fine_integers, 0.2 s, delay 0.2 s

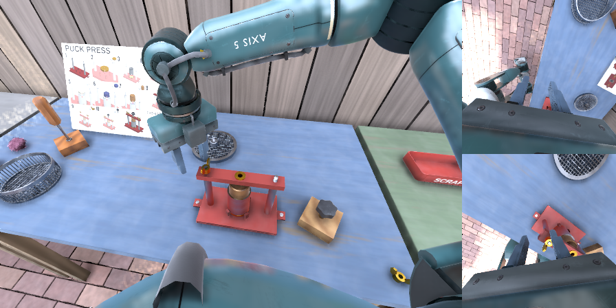R 404 13 1021, 0 -1 -100, 47 -88 1, 44. L 340 307 1156, -1 -1 -100, 94 -34 -1, 40. Base. Camera 109 -15 1326, 70 -13 -71, -18 -98 0
40401,1272,102088,30384,7590,-76,4354,33956,30694,115648,-25699,-18029,223,3991,0,0,0

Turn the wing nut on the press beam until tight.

36010,-1208,101957,29018,11583,-91,4390,33988,30665,115638,-25691,-18026,228,3991,-1,1,-2
